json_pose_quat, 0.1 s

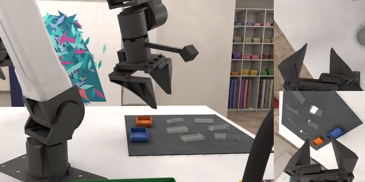R 309 -394 1010, 34 -3 -94, -93 12 -34, 68. L 260 53 1044, 2 -50 -87, -98 18 -12, 75. Camera -190 -598 1109, 87 47 -16, 48 -88 1
{"right": {"position": [0.309, -0.394, 1.010], "rotation": [0.118, -0.652, 0.739, -0.124], "gripper": 0.068}, "left": {"position": [0.260, 0.053, 1.044], "rotation": [0.155, 0.607, -0.752, 0.207], "gripper": 0.075}}

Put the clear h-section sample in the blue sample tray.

{"right": {"position": [0.328, -0.404, 0.993], "rotation": [0.127, -0.584, 0.798, -0.069]}}
